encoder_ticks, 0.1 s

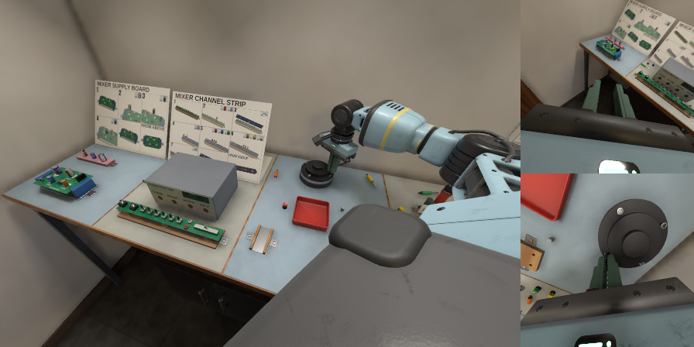R joints 59 80 -38 82 81 -89 99, 421 -620 81, -1 -2 -100, 98 -19 0, 4. L joints 55 79 -27 121 63 -37 -156, 551 350 262, 85 -34 -41, -37 -93 0, 25. Torso joints 450. Base. Head -40 40. Camera 154 -55 534, 59 -49 -64, -64 -76 0
2720,2955,1616,2979,2968,1033,3180,4,2672,2948,1735,3430,2763,1622,278,25,450,0,0,2048,1592,2502

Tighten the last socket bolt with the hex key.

2706,2956,1630,2986,2965,1030,3488,0,2671,2949,1735,3430,2763,1622,278,25,450,0,0,2048,1594,2502
